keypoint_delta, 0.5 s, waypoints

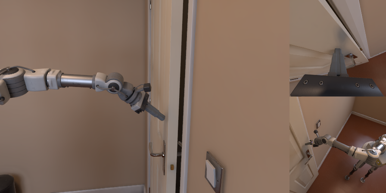R 69 270 775, 74 63 25, -25 59 -77, 0. Camera 1466, 0 23 97, 100 0 0

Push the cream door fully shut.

R543502502504493507502499501
